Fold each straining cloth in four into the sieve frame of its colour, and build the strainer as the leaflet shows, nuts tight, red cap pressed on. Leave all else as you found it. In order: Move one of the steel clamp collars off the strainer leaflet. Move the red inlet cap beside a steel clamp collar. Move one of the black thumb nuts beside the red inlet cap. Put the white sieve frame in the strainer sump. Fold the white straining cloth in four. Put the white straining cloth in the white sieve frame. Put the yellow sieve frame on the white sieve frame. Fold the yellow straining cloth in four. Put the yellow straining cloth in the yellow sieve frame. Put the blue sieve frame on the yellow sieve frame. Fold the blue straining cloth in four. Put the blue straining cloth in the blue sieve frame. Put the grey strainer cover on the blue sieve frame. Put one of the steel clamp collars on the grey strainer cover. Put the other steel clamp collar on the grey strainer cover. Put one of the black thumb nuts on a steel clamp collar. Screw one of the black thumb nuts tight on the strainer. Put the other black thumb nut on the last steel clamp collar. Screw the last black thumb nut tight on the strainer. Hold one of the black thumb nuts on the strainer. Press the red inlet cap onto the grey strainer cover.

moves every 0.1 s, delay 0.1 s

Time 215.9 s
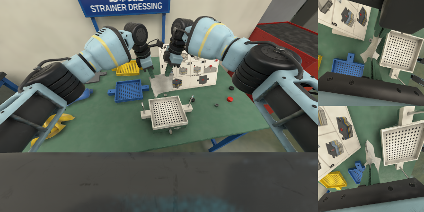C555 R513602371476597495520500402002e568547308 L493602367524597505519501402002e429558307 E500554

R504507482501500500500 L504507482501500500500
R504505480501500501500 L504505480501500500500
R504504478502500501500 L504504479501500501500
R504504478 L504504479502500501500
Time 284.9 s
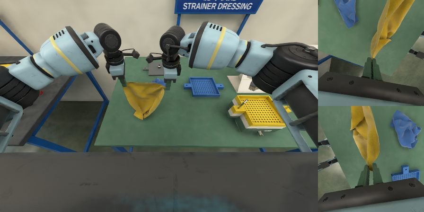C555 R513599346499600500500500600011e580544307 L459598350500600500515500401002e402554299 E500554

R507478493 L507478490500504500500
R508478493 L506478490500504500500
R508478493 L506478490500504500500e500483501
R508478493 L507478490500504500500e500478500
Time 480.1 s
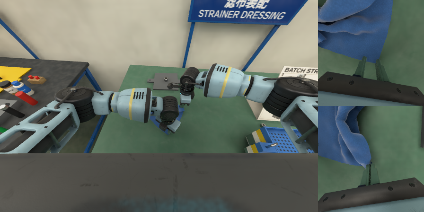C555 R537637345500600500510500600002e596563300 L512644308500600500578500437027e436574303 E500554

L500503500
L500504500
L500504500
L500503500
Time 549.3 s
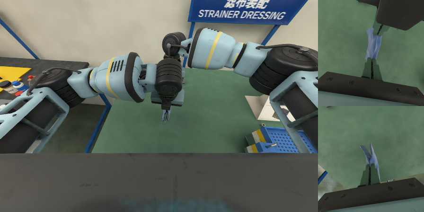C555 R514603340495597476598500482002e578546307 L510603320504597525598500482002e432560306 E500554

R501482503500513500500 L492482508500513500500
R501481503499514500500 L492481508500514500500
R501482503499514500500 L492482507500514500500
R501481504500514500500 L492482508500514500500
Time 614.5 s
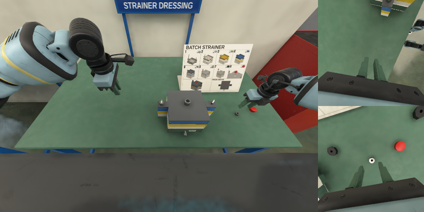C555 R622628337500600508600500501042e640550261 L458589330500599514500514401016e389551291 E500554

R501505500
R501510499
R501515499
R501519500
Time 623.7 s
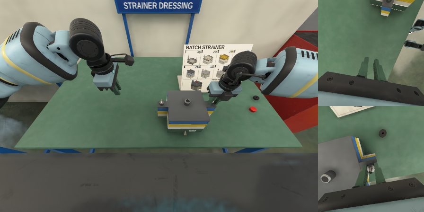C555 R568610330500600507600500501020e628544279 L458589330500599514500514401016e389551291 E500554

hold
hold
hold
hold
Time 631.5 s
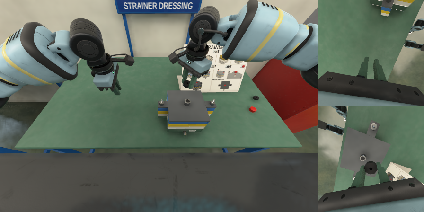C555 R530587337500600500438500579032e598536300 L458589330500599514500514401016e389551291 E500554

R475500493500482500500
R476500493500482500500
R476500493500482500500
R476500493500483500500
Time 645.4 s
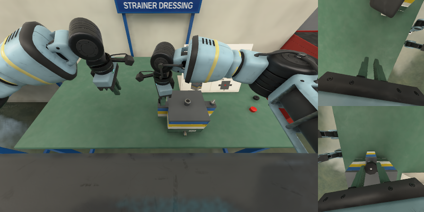C555 R505605330500600500484500599033e579548307 L458589330500599514500514401016e389551291 E500554

R500500500500516500500
R500500500500516500500
R500500500500515500500
R500500500500515500500
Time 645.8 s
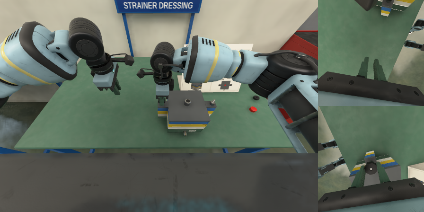C555 R505605330500600500504500600033e579548307 L458589330500599514500514401016e389551291 E500554

R500500500500516500500
R500500500500516500500
R500500500500515500500
R500500499500515500500
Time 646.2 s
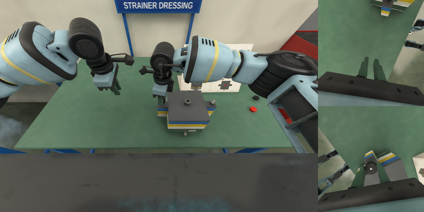C555 R505605330500600500530500595033e579549307 L458589330500599514500514401016e389551291 E500554

R500500499500515500500
R500500499499515500500
R500500500500515500500
R500500500500515500500
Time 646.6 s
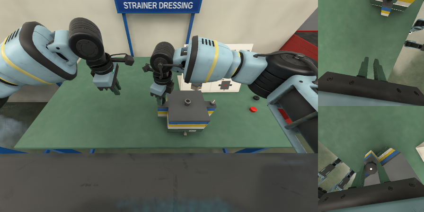C555 R505605330500600500551499586033e579549307 L458589330500599514500514401016e389551291 E500554

R500500500500515500500
R500500499500515500500
R500500499500513500500
R500500499500507500500
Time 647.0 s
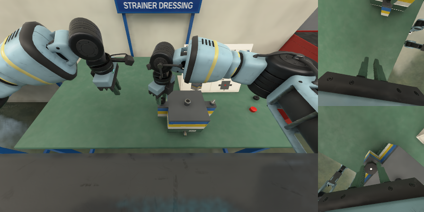C555 R505605330501600500569499573033e579549307 L458589330500599514500514401016e389551291 E500554

hold
hold
R499500500500506500500
R500500500500520500500
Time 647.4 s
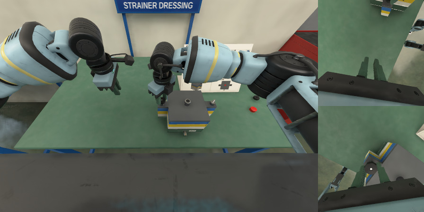C555 R505605330501600500573499569033e578549307 L458589330500599514500514401016e389551291 E500554

R500500500500531500500
R500500500500536500500
R500500500500537501500
R500500500500537501500
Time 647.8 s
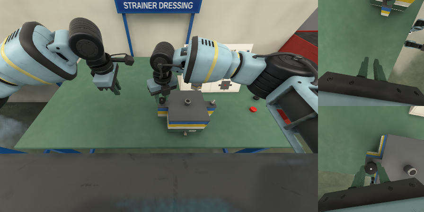C555 R505605330500600500597500525033e579550307 L458589330500599514500514401016e389551291 E500554

R500500500500537500500
R500500500500537500500
R500500499500537501500
R500500499500537501500
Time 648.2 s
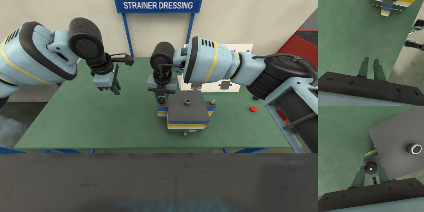C555 R505605330500600500595500469033e579551307 L458589330500599514500514401016e389551291 E500554

R500500500499537500500
R499500500499537500500
R499500500500537500500
R500500500500537500500
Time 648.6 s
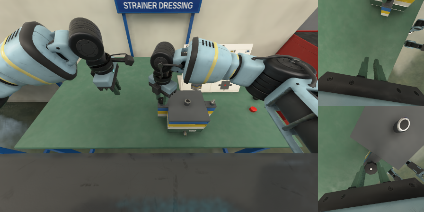C555 R505605330500600499570499428033e578551307 L458589330500599515500515401016e389551291 E500554

R500500499500537500500
R500500500500531500500
R500500500500517500500
hold
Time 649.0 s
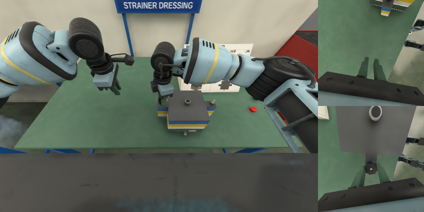C555 R506605330500600499528499404033e579552307 L458589330500599514500514401016e389551291 E500554

hold
R500500500500500500518
hold
hold
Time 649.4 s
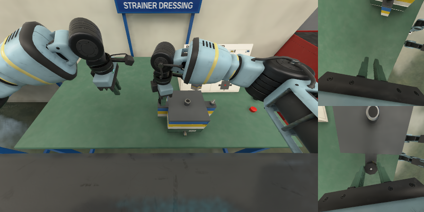C555 R505605330500600499527499404049e579552307 L458589330500599514500514401016e389551291 E500554

hold
hold
R500500500500492500500
R500500500500473500500
R500500500500457500500
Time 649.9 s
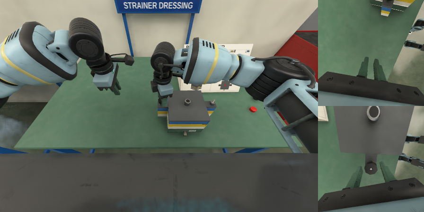C555 R506605330500600499531499405051e579552307 L458589330500599514500514401016e389551291 E500554

R500500500500451500500
R500500500500451500500
R500500500500451500500
R499500500500450500500
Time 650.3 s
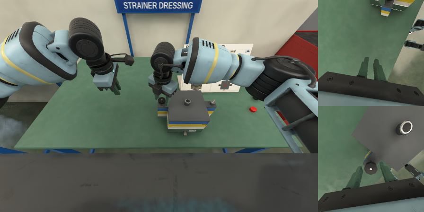C555 R506605330500600499589499454051e579552307 L458589330500599514500514401016e389551291 E500554

R499500500501450500500
R500500500501451500500
R501500500500451500500
R501500500500450500500
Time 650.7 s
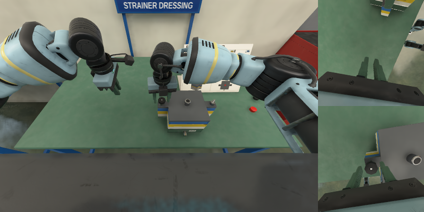C555 R505605330500600500598499518051e579551307 L458589330500599514500514401016e389551291 E500554

R500500500500450500500
R500500500500451500500
R500500500500451500500
R500500500500450500500
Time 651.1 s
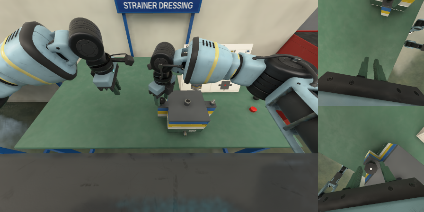C555 R505605330500600500560500580051e579551307 L458589330500599514500514401016e389551291 E500554

R499500500500450500500
R499500500500451500500
R500500500500462500500
R500500500500481500500
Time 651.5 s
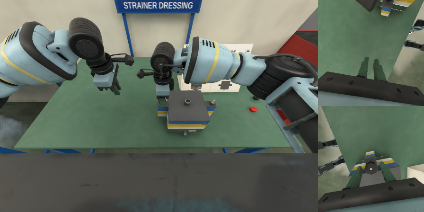C555 R505605330500600500482500598051e579550307 L458589330500599514500514401016e389551291 E500554

hold
R500500500
hold
hold
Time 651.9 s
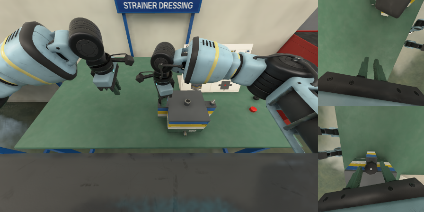C555 R505605330500600500473500596051e579550307 L458589330500599514500514401016e389551291 E500554

R501500500500500500495
hold
R500500500500500500495
hold
R500500500500500500495
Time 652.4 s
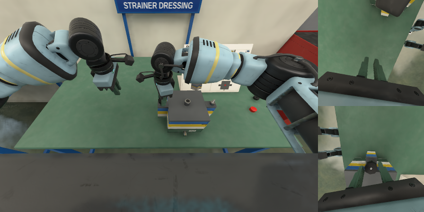C555 R505605330500600500473500596041e579550307 L458589330500599514500514401016e389551291 E500554

hold
R500500500500500500495
hold
R500500500500500500495
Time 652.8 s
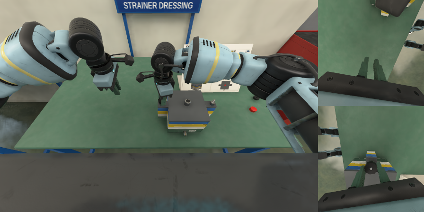C555 R505605330500600500473500596033e579550307 L458589330500599514500514401016e389551291 E500554

hold
R500500500500500500495
R500500500500500500504
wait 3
R500500500500509500500
R500500500500525500500
R500500500500536500500
R500500500500539500500
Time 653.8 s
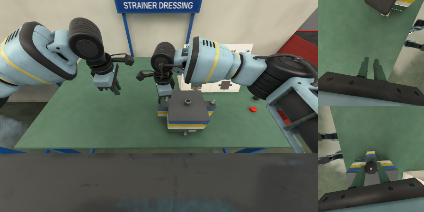C555 R505605330500600500497500600033e579551307 L458589330500599514500514401016e389551291 E500554

R500500500500540500500
R500500500500540500500
R500500500500540500500
R500500500500539500500
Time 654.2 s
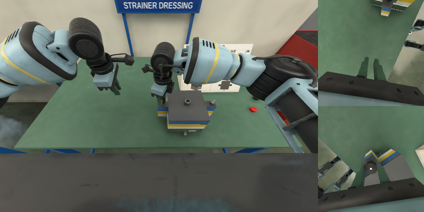C555 R505605330500600500554500584033e579552307 L458589330500599515500515401016e389551291 E500554

R500500500500539500500
R500500500500540500500
R500500500500540500500
R500500500500540500500
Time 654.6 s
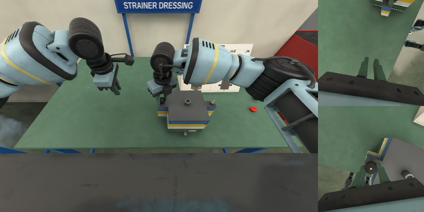C555 R505605330500600500592500539033e579553307 L458589330500599514500514401016e389551291 E500554

R500500500500540500500
R500500500500539500500
R500500500500539500500
R500500500500540500500
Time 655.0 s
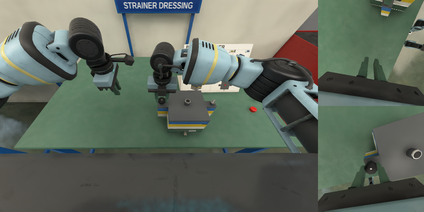C555 R505605330501600500598499481033e578554307 L458589330500599515500515401016e389551291 E500554

R500500500500540500500
R500500500500539500500
R500500500500539501500
R500500500500540501500
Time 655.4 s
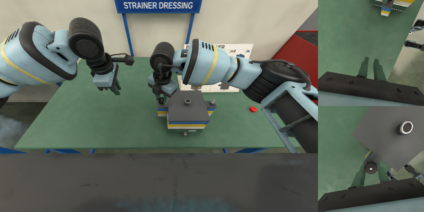C555 R505605330501600500575499434033e578554306 L458589330500599514500514401016e389551291 E500554

R500500500500540500500
R500500500500531500500
R500500500500515500500
hold
